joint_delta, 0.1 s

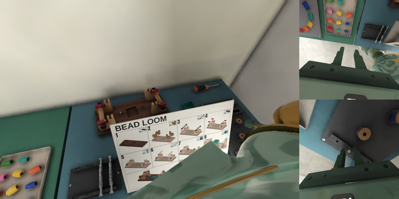R joints 64 116 -130 118 67 -30 -10, 48 -525 26, 0 0 -100, 54 -84 0, 24. L joints 102 71 -87 126 145 -124 78, 342 311 310, -7 0 -100, -35 -94 2, 32. Torso joints 423. Base. Head -31 50. Camera 105 -39 609, 55 -32 -77, -51 -86 0

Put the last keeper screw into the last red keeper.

R502499497499497500503500 B500500500 E500500
